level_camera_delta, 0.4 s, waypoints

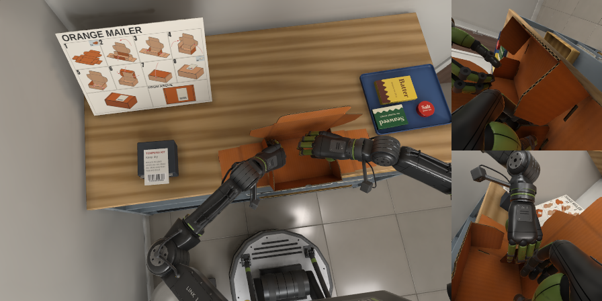R 270 931 222, -28 95 12, -93 -30 20, 27, tips 15 29 124, 21 69 125, 4 73 125, -12 72 122, -27 74 109. L 152 990 236, -6 86 51, -99 3 -16, 0, tips 16 -41 123, 22 -54 126, 4 -52 125, -12 -50 121, -28 -49 109. Base. Camera 1026, 1 97 24, 100 -1 0

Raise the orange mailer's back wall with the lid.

R500501501500500500477t502518494i500488497m500493498r500497500l500498500 L500500500500500500500t503476489i498519492m501506497r500503499l501501500 B500500500
